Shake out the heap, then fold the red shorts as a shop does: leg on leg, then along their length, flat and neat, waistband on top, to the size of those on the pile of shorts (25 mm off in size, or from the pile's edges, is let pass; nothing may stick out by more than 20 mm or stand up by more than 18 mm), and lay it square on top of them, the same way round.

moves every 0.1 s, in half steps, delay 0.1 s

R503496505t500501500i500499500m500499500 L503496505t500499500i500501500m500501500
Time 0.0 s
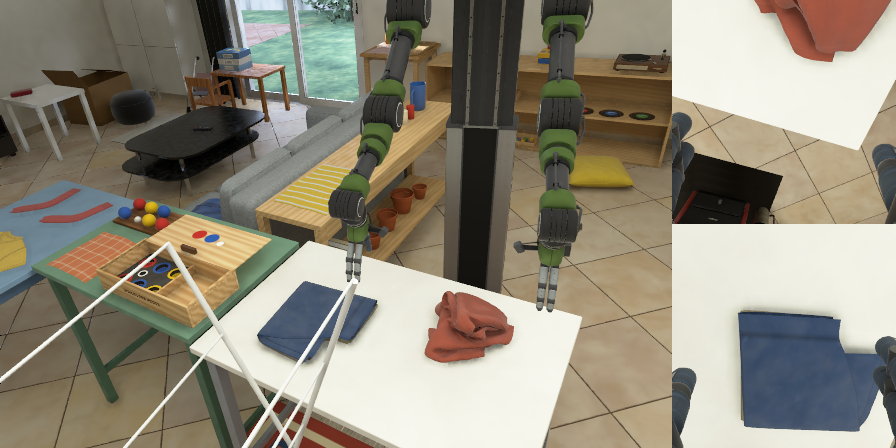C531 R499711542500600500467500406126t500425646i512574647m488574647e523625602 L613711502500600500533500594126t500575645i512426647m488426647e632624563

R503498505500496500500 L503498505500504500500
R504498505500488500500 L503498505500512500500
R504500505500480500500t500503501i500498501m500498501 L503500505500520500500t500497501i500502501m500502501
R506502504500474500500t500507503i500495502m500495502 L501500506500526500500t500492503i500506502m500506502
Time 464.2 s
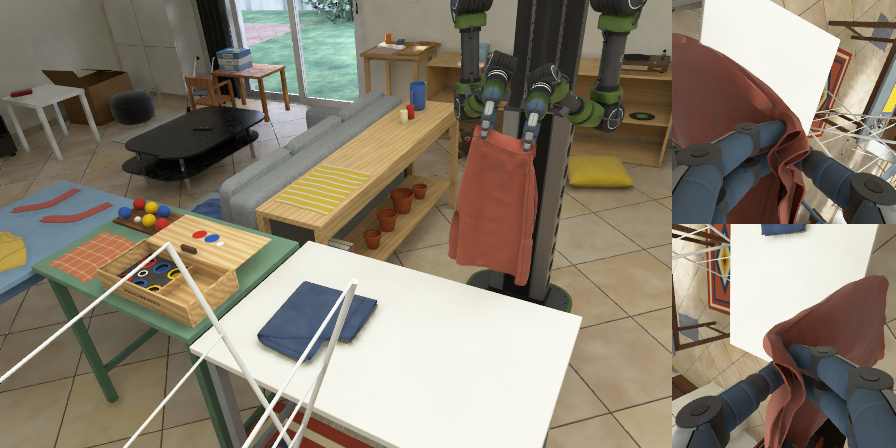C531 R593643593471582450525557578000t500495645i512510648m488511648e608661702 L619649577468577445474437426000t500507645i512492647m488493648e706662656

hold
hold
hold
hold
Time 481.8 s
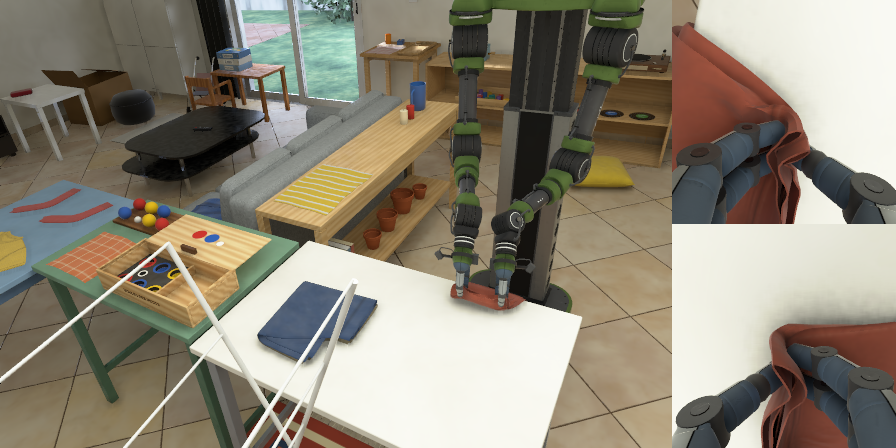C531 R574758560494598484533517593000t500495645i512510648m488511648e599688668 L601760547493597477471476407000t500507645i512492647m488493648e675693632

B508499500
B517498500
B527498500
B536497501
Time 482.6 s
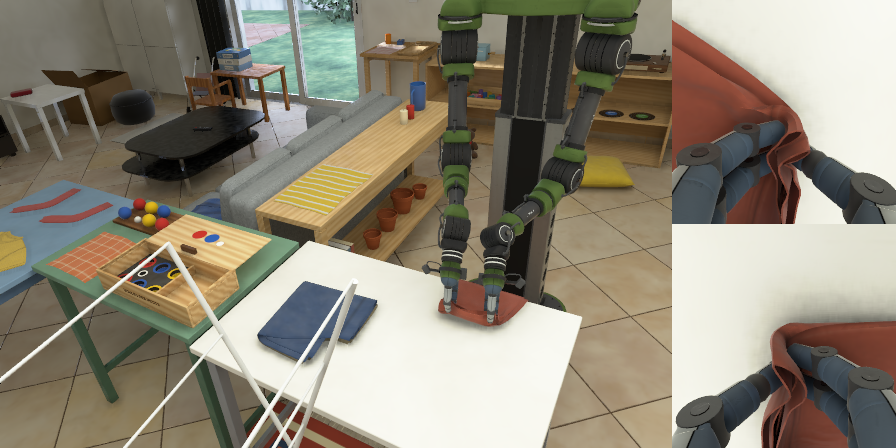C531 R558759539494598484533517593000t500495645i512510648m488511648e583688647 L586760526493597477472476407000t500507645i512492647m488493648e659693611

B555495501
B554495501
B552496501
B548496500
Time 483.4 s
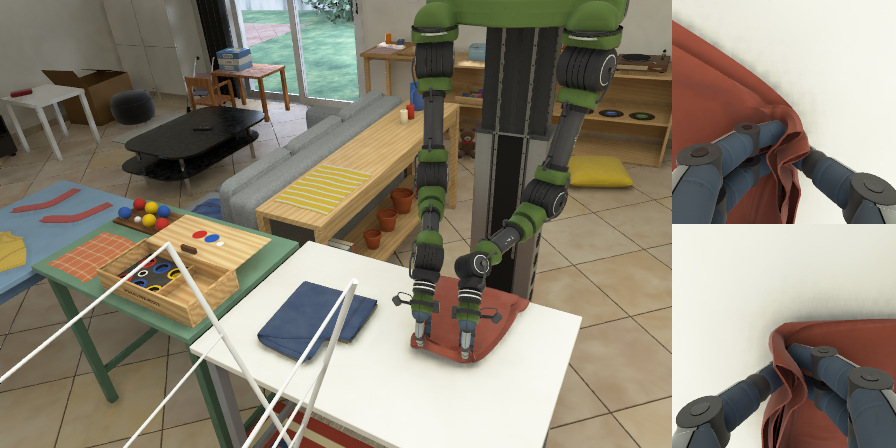C531 R535759509495598484532517593000t500495645i512510648m488511648e561688619 L563760496493597477472476407000t500507645i512492647m488493648e638693583

B509499500
hold
hold
R499498503
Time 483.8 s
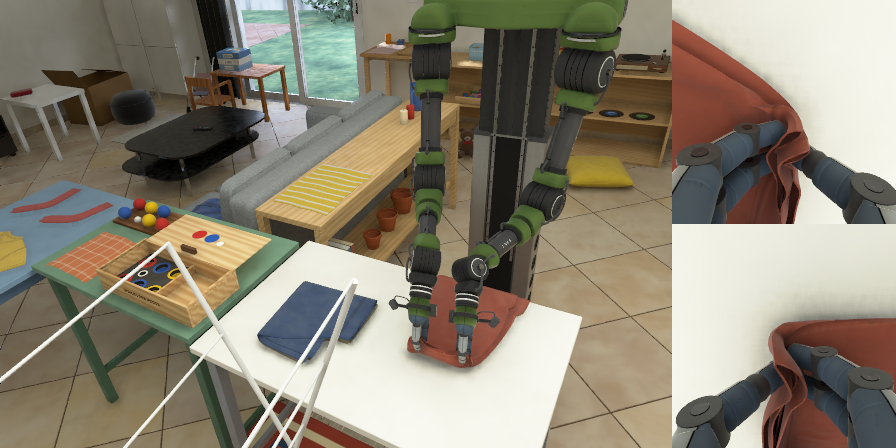C531 R534758506494598483532517593000t500495645i512510648m488511648e559688616 L562760494493597477472476407000t500507645i512492647m488493648e635693579

hold
hold
hold
hold
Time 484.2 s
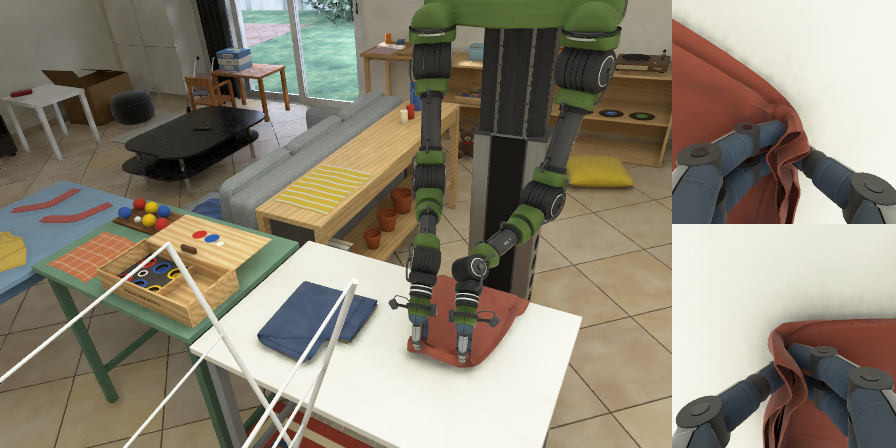C531 R534759506494598484532517593000t500495645i512510648m488511648e558688615 L562760494493597477472476407000t500507645i512492647m488493648e635693579

hold
hold
hold
hold
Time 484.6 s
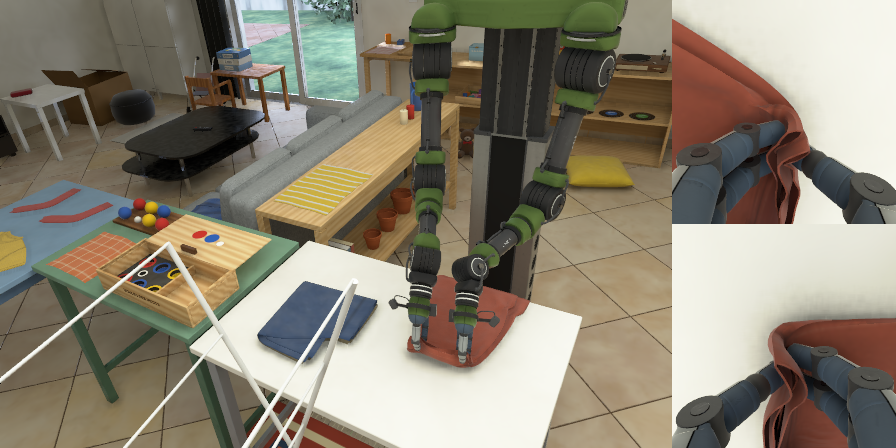C531 R534759506494598483532518593000t500495645i512510648m488511648e558688615 L562760494493597477472476407000t500507645i512492647m488493648e635693579

hold
hold
hold
hold
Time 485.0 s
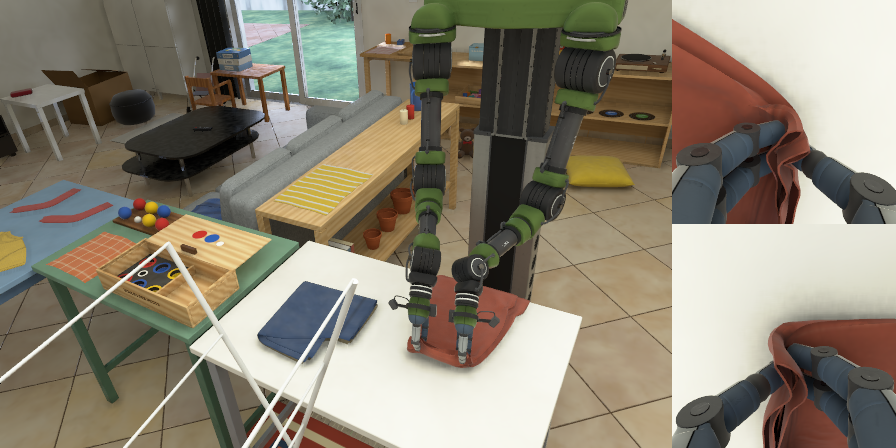C531 R534759506494598483532517593000t500495645i512510648m488511648e558688615 L562760494493597477472476407000t500507645i512492647m488493648e635693579

hold
hold
hold
hold
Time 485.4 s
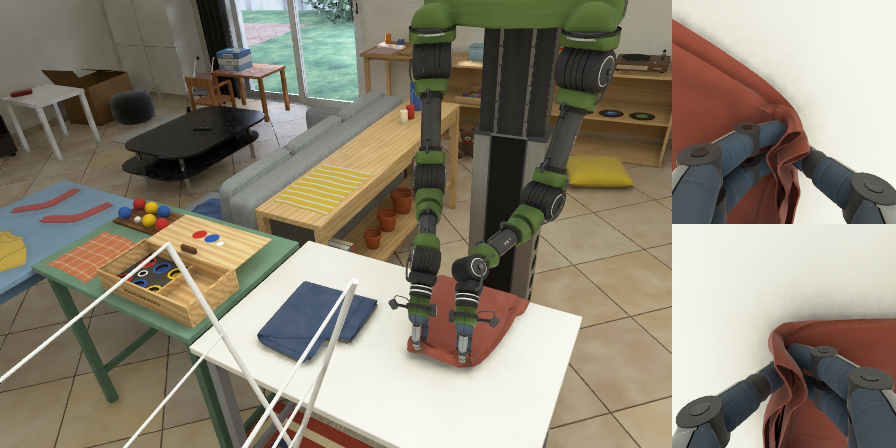C531 R534759506494598483532517593000t500495645i512510648m488511648e558688615 L562760494493597477472476407000t500507645i512492647m488493648e635693579

hold
hold
hold
hold
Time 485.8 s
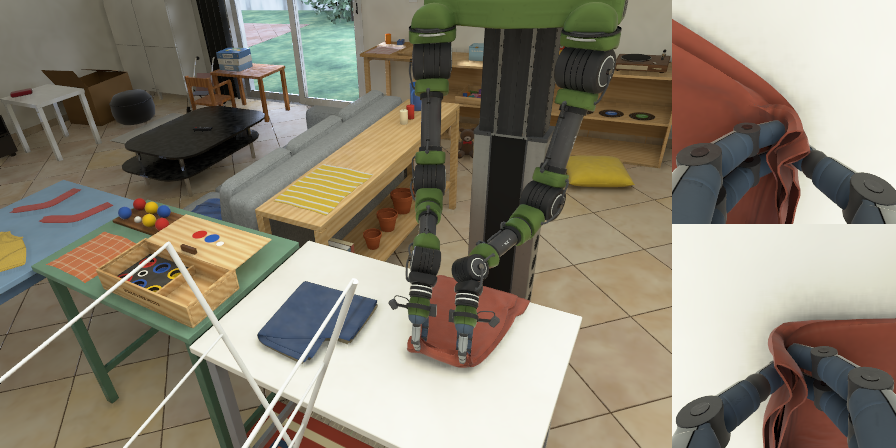C531 R534759506494598483532517593000t500495645i512510648m488511648e558688615 L562760494493597477472476407000t500507645i512492647m488493648e635693579

hold
hold
hold
hold
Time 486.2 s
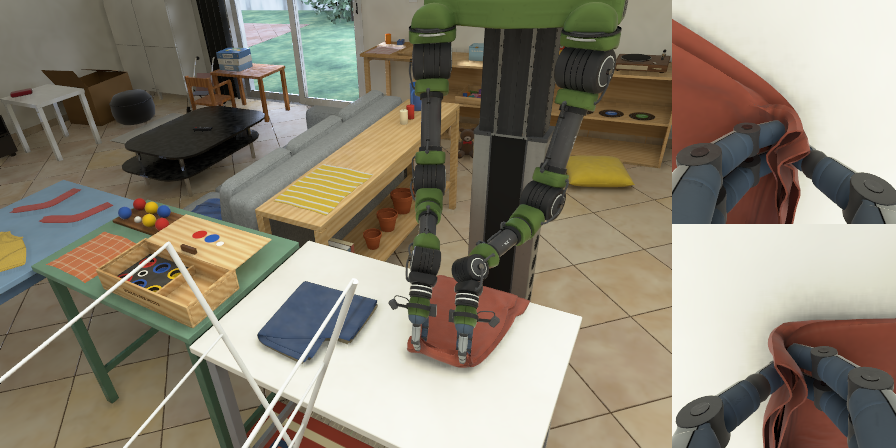C531 R534759506494598483532517593000t500495645i512510648m488511648e558688615 L562760494493597477472476407000t500507645i512492647m488493648e635693579

hold
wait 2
R496488495496500502500 L495488494496500502500
R490478487493502503500 L488478484492502502500
R482466480489502505500 L481464474488504503500
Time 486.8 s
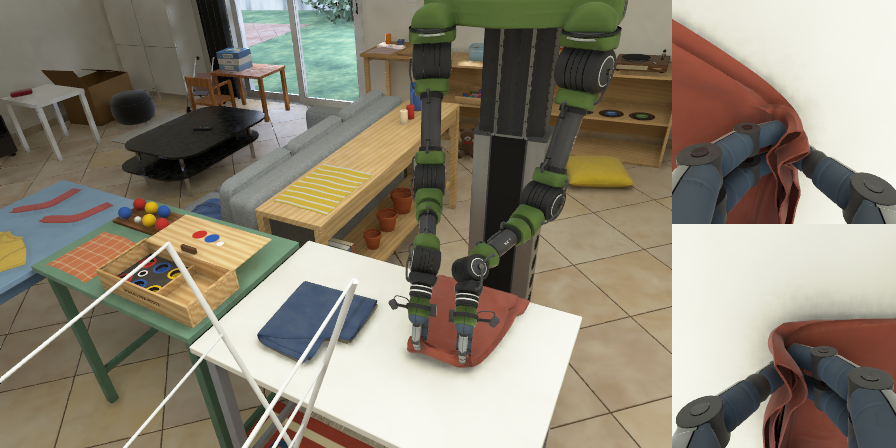C531 R533758506494598483532518593000t500495645i512510648m488511648e558688615 L561759493492597476472475407000t500507645i512492647m488493648e635693579

R479460474486502504500 L477458469486506504500
R476454472485502505500 L474452464485506505500
R474450468485502505500 L471448463483506506500
R473448466483502506500 L471446461483506506500
